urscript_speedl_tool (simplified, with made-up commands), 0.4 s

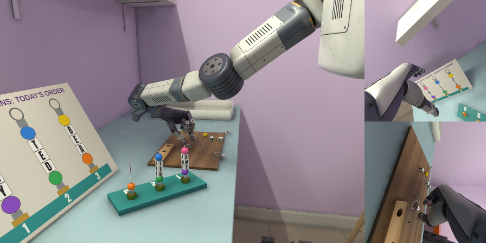R 16 318 946, 50 74 -45, 67 -1 74, 13, tips 15 27 125, 15 66 125, 7 44 75, -10 40 66, -22 39 59. L -215 -132 642, 0 100 0, 98 0 -21, 96, tips 15 12 123, 21 -106 124, 4 -106 125, -13 -107 122, -28 -104 102. Camera 364, 0 26 97, 100 2 0

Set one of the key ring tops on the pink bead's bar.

right: speedl(in_tool([0.007, 0.002, 0.014, 0.02, -0.01, -0.01]), a=5)
right: rq_move(221)
right: set_thumb([0.000, 0.000, 0.000])
right: set_index([0.000, 0.000, 0.000])
right: set_middle([0.000, 0.000, 0.000])
right: set_ring([0.000, 0.000, 0.000])
right: set_little([0.000, 0.000, 0.000])
left: speedl(in_tool([0.001, 0.000, 0.000, 0.00, 0.00, 0.00]), a=5)
left: rq_move(0)
left: set_thumb([0.000, 0.000, 0.000])
left: set_index([0.000, 0.000, 0.000])
left: set_middle([0.000, 0.000, 0.000])
left: set_ring([0.000, 0.000, 0.000])
left: set_little([0.000, 0.000, 0.000])
